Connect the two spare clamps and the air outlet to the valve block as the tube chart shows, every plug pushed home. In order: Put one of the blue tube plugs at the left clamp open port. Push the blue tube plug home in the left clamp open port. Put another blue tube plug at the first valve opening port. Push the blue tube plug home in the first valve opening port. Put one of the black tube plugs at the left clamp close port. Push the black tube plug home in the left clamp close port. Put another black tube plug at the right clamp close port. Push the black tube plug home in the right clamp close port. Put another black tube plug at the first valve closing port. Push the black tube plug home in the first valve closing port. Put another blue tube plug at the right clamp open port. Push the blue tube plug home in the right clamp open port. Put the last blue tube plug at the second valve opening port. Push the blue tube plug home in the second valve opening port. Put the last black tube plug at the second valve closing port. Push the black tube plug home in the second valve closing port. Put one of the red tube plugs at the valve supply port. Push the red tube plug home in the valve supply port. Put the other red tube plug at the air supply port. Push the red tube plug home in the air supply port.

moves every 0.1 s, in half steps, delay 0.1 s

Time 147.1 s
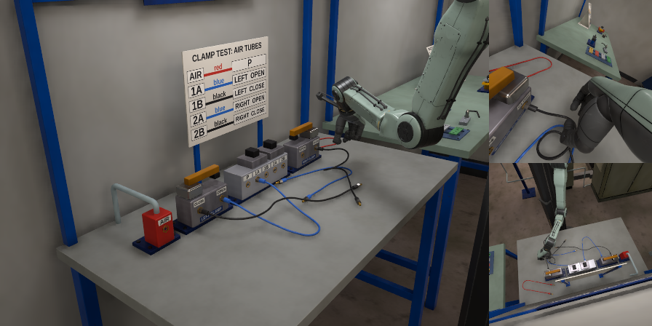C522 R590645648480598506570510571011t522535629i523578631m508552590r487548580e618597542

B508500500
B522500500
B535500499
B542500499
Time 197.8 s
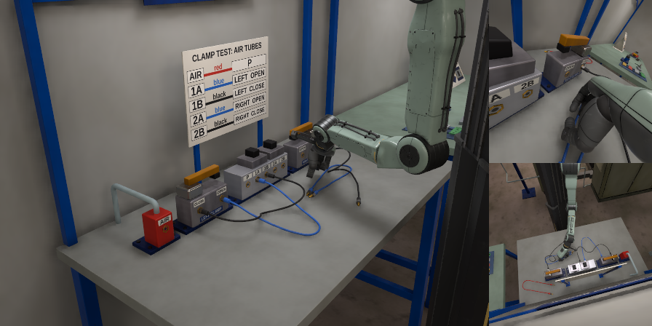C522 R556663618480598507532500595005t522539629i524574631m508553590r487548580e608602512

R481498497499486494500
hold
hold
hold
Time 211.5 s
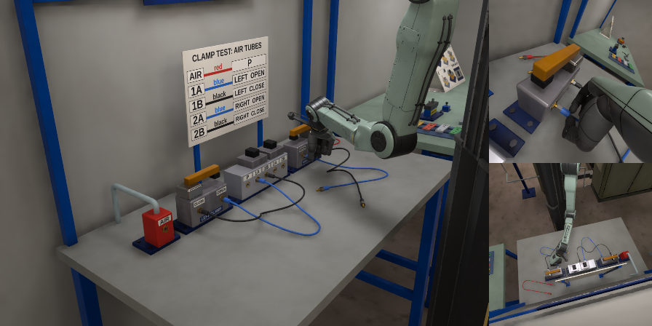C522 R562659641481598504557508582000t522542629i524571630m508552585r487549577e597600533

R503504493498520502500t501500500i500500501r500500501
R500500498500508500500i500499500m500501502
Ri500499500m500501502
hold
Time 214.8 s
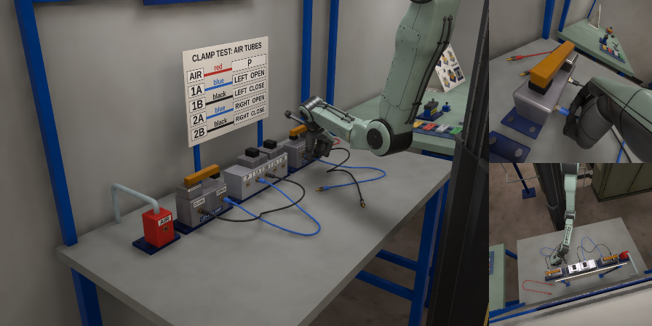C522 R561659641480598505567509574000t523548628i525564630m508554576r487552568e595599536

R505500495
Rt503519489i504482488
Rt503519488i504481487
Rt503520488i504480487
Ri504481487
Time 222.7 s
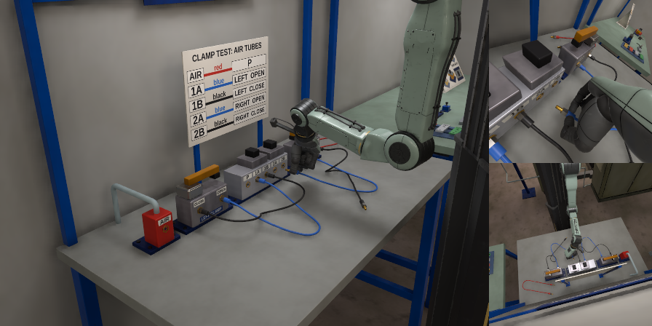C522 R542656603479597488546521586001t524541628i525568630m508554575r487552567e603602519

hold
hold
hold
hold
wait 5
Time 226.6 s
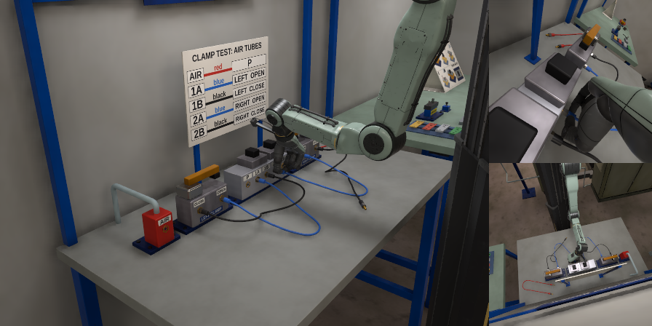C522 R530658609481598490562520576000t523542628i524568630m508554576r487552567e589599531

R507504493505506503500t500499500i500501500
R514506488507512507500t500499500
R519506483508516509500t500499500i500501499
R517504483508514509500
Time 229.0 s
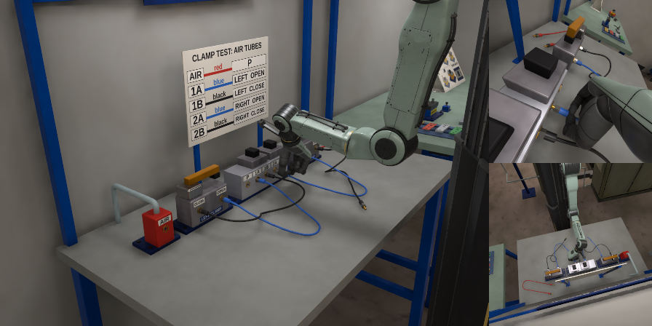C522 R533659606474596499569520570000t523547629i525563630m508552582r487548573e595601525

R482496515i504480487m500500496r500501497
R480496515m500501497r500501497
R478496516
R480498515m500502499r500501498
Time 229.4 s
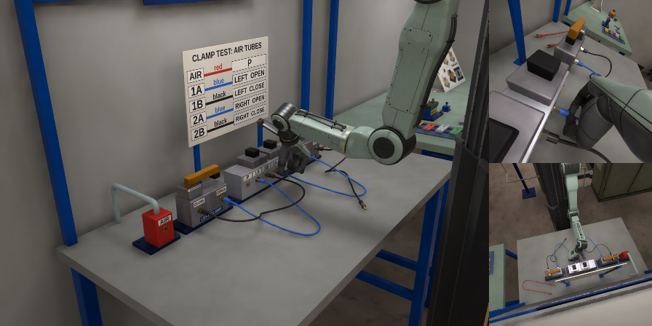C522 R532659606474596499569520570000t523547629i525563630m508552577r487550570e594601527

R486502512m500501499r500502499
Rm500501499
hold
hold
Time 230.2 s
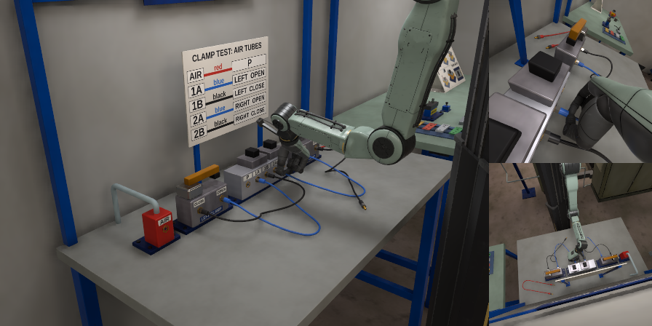C522 R532659607473596499569520570000t523547629i525563630m508554576r487552568e594601526

R505502495
R503500495t503519488i504482488
Rt503521487i504480487
hold
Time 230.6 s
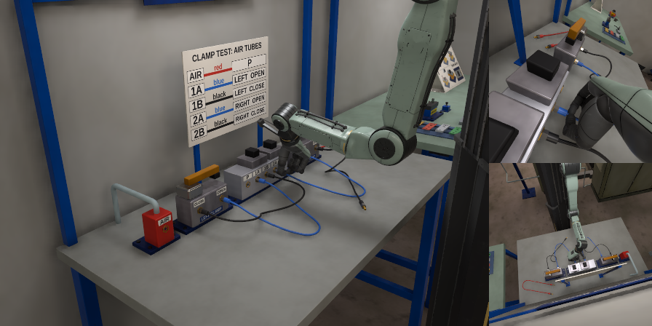C522 R533659606473596499569520570000t523547629i525563630m508554576r487552568e595601526

hold
R502502498i504481487
R500502500t502514491i503488491m500499503r500499502
R502500500t500500497i500503497m500499507r500499506
R504496497t500489501i499513500m500499512r500496509
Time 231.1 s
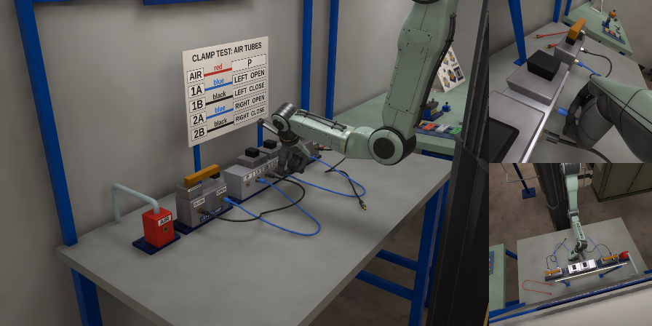C522 R533659606473596499569520570000t523547629i525563630m508554576r487552568e594601526

R505484495t499488501i498514500r500497508
R509472492t499488501i498512501m499500506r500499506
R511468492500492500500t500496500i499504501
R517472491502482498500r500500502
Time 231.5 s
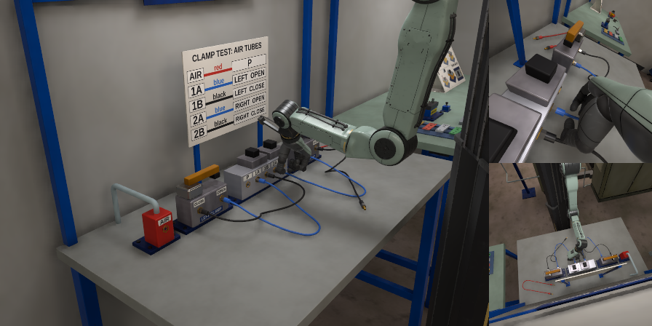C522 R534655606473596499569520570011t522535629i523578630m508553588r487548578e595601525

R522478488502474498500i500499500m500500501
R528482483502466498500t500501500
R532488483502462500500
R533492480502464500500
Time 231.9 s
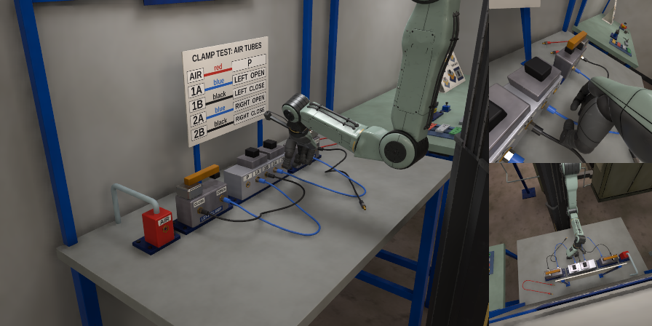C522 R538650603476597495554518582011t522535629i523578631m508552589r487548580e602602520

R535496480504464497500
R534500482504462497500
R534502482502462500500
R533500480502464500500
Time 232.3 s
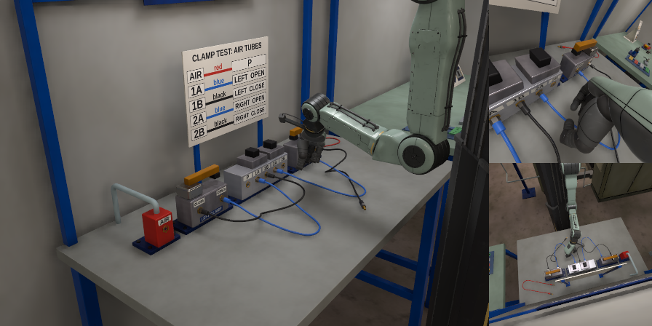C522 R546649598479597490528516595011t522535629i523578630m508552590r487548580e610601511

R535500480504464499500
R535502480504464499500
R533502480504464499500
R534502482504462499500
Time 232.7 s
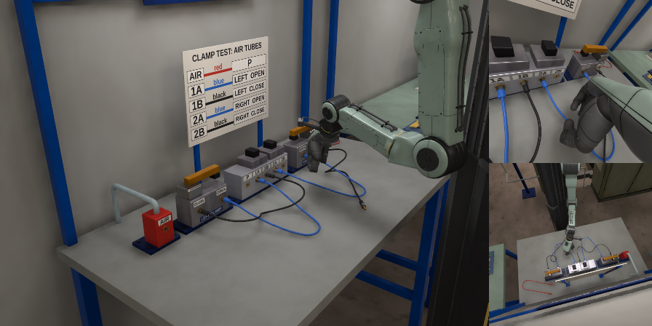C522 R554649594483598486500514599011t522535629i523578630m508552590r487548580e616600501

R534502482502462502500
R534502482502464502500
R534502482504464499500
R533502480504462499500
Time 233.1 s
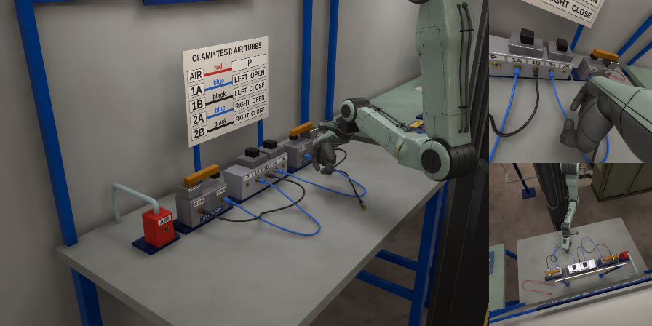C522 R562650590487598485472511595011t522535629i523578630m508552590r487548580e615598492

R533502480502462502500
R533502480502464502500
R533502480502462500500
R532502483502462500500
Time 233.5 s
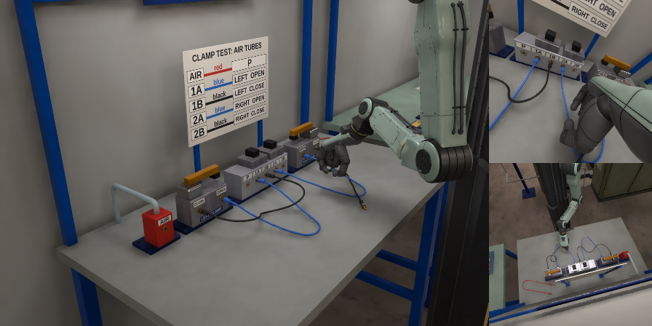C522 R568650586490598484449509585011t522535629i523578630m508552590r487548580e610597487

R532502483502462500500
R534504482500462502500
R533506480500462502500
R533508480500462500500
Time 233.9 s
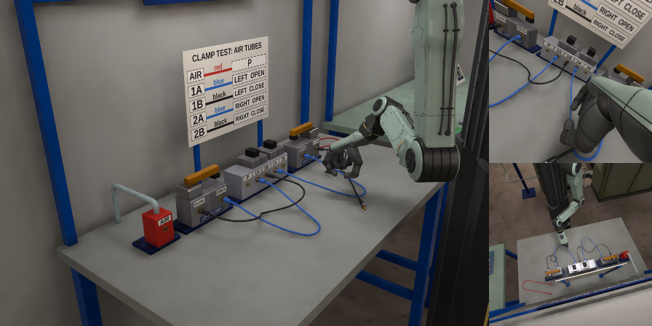C522 R577650581494599484424506564011t522535629i523578630m508552590r487548580e604598489

R532508483500462500500
R532510483500462502500
R532514483500464502500
R530518483500464500500
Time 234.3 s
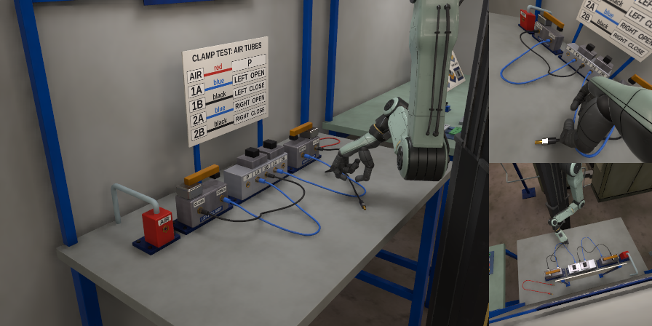C522 R584652577497599485408503540011t522535629i523578630m508552590r487548580e601599493

R527522481498462500500
R526524484498462500500
R524526486498462500500
R522526488500464502500
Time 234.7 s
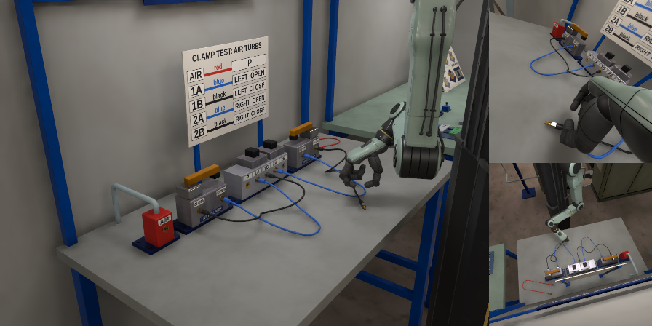C522 R590657573499599485401501512011t522535629i523578630m508552590r487548580e601600499

R515526491500472502500
R507522495498482500500
R502512498498492498500
hold
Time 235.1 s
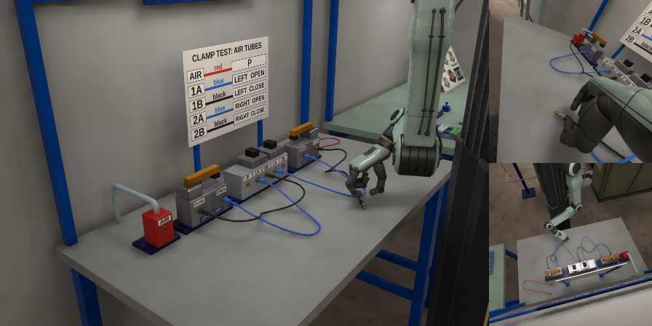C522 R593662571501599485400499491011t522535629i523578630m508552590r487548580e602601504

hold
R500500500
R498504500
R494514501500502500500
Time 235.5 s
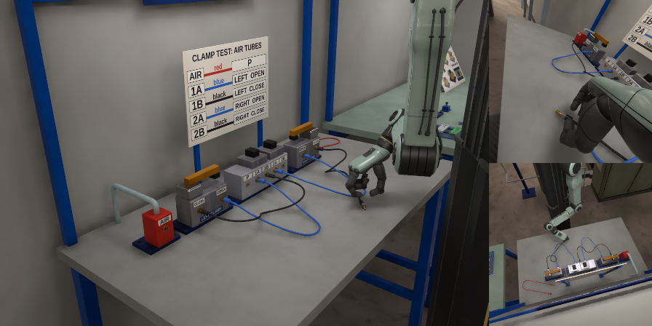C522 R593663571501599485401500490011t522535629i523578630m508552590r487548580e602601505

R488524504500504500500
R488530504500506500500
R494530503502506500500
R498526500
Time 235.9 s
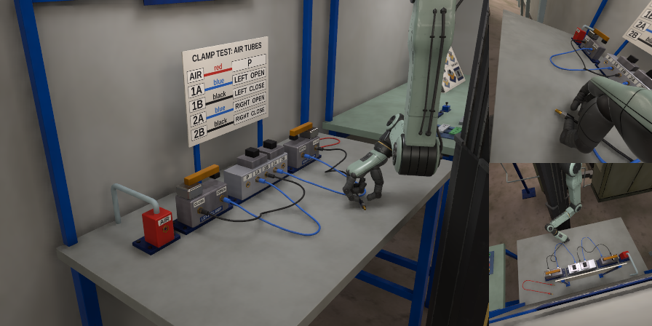C522 R592668572501599484400500493011t522535629i523578630m508552590r487548580e602601505

R498518498
R500510500
hold
hold
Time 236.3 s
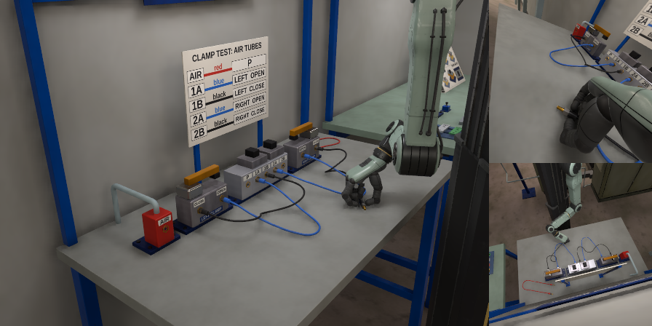C522 R591671572501599485400500494010t522536628i523578630m508552590r487548580e602601505

Rt500501500i500498500r500500499
Rt500506498i501493498m500500497r500500497
Rt501512495i502488495m500500496r500500496
Rt501514494i502486494r500500496
R500498500t501511496i502490496m500500496r500500496
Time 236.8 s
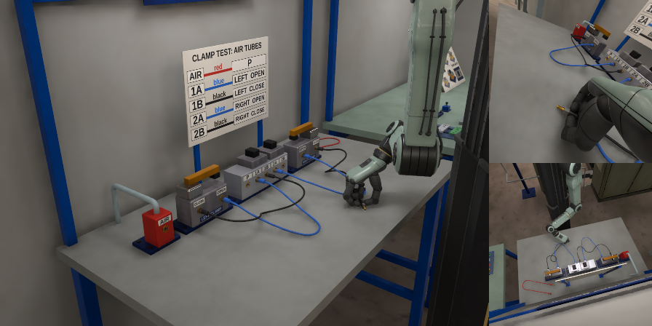C522 R591672572501599485400500494000t523542626i525571628m508552586r487548577e602601505

R500486500t501508497i501492497m500500496r500500497
R500474498t501504499i501495499m500500496r500500497
R498470500500508500500t500501500i500498500m500500496r500501497
R496470503500518498500m500500496r500501497
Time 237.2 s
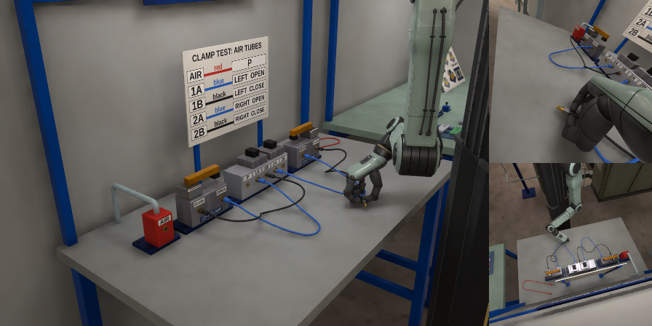C522 R591668572501599486400500495000t523543627i524571629m508552581r487548572e602601504

R497470505500526498500t501505498i501494498r500501497
R495470507500532498500t501507498m500501497r500501497
R491472510499536496500t501508497i501492497
R490474512499536496500t501510496i501491496m500501498r500502499
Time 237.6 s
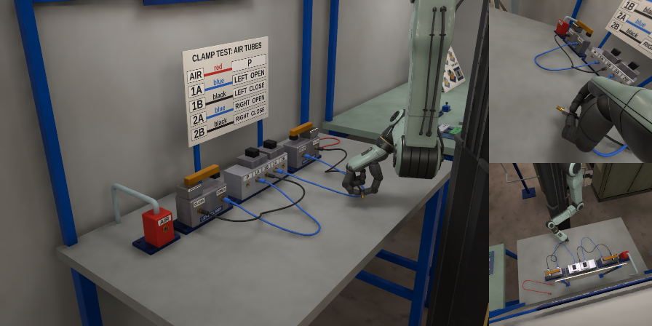C522 R590661573500599485401502516000t523543627i524570629m508553577r487550568e601600499

R488476512500536498500t501511495i502490495
R485478517500536498500t502512494i502488494
R483482517499536496500t502514493i502487493
R483484519499536496500
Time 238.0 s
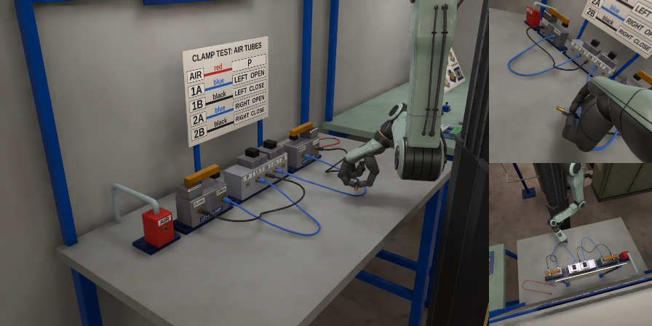C522 R587656576498599484410505543000t522543627i524570629m508554576r487552568e600599493

R481486519500536498500t502513494i502488494r499500499
R479490520500536498500t503514493i503486493
R479492520499534496500
R479492522499534496500
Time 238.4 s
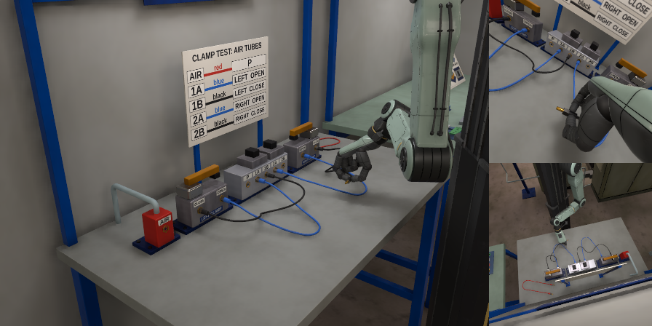C522 R582653581496599484426508566000t522543627i525569630m508554576r486552567e602598489

R479496522498536498500
R479496522498536498500
R479496522500536498500
R479498522500536498500
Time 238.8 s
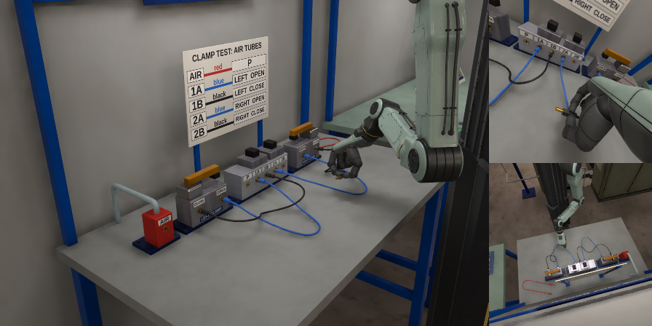C522 R578652586494598483447512584000t522543627i526569630m508554576r486552567e606597487

R479500520498536498500
R477500520498536498500
R477500522498536500500
R477500522498536500500
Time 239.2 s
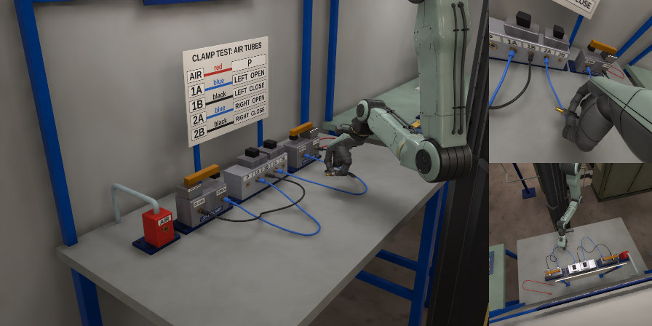C522 R573652590491598483472514595000t522543627i526569630m508554576r486552567e611598489

R477498522498536498500
R479498522498536498500
R479500520496536501500
R477500520496536501500
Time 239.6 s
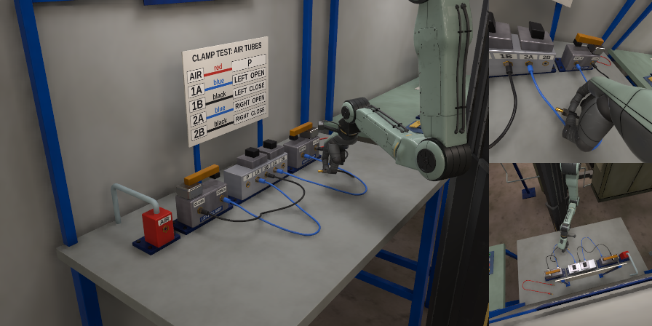C522 R568652595486598484500516599000t522543627i526569630m508554576r486552567e614599495

R477502522496536499500
R477502522496536501500
R477502520496536501500
R477502520498534500500t504515493
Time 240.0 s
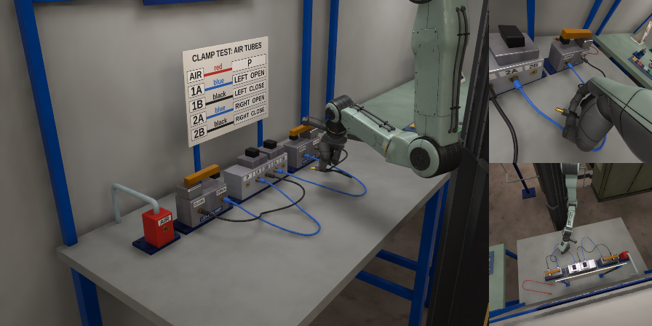C522 R562653600481597485527519594000t522543627i526569630m508554576r486552567e613601503

R475502522498528500500
R474506527496520501500
R467510534498512500500
R462512537t504513494i501488493
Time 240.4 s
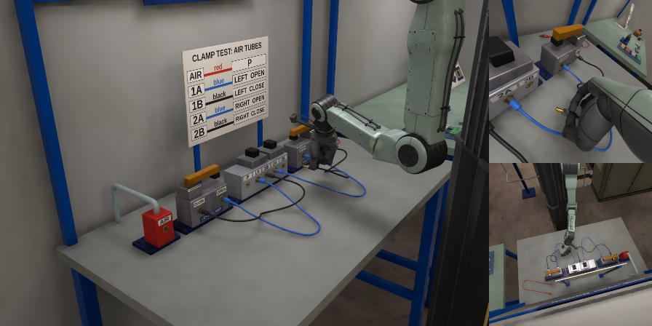C522 R557654605478597487545521587000t522544628i526569630m508554576r486552567e608602512

R467510534t504511495i500490494
R478508524t503512494i500488493
R489504510t503514494i501487493
R498500502t503513494i502488494
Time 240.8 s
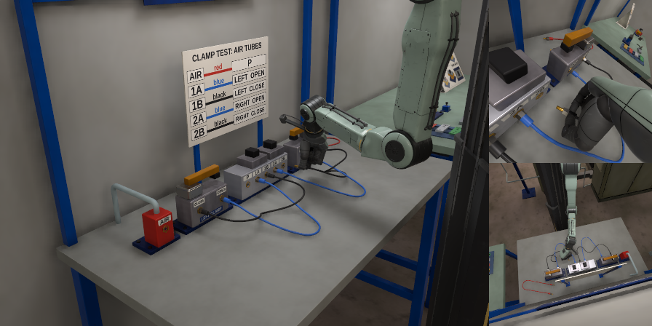C522 R550656612479597488546521586000t523543628i524569630m508554576r486552567e602602520

Rt502509496i501492496m500501499
Rt502506497i501495497
R498500500500502500500
R488504500502512502500t502506498
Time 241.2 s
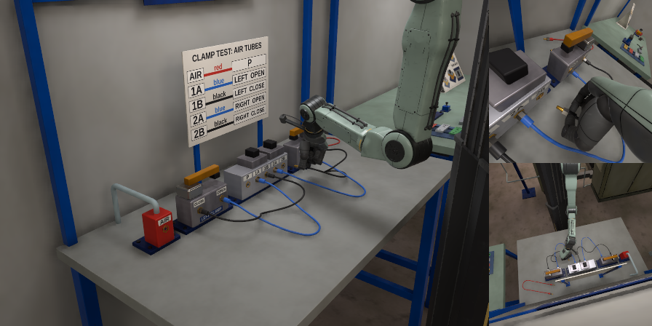C522 R550656612479597488546521586000t524543628i524570630m508555575r486552567e602602521

R478510502503522504500
R470510505503526504500
R469508507505528503500
R472504513505520503500
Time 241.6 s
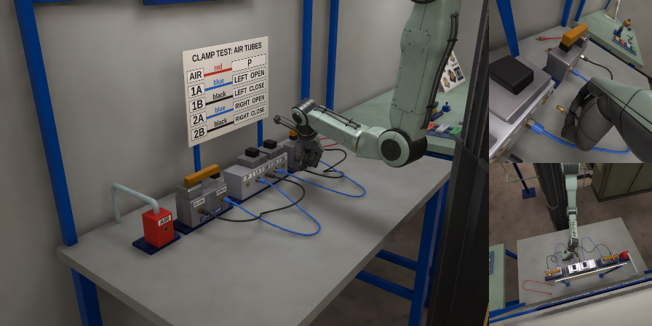C522 R545658613475597494559520578001t524543628i524570630m508555575r486552567e600601523

R478502514500510502500t501508496i501492496m500499501
R484500513t501507497i501493497
R489500510500502500500i501494497
R489500508
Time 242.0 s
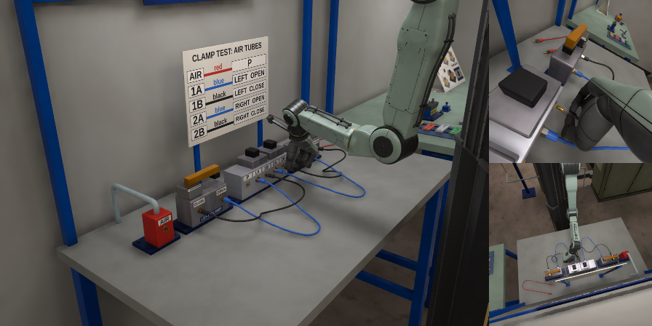C522 R540659616473596497565520574000t524543628i524570630m508554576r486552567e596601527

R487498508
R489500510
R491500510
R491498508t502508496i501492496
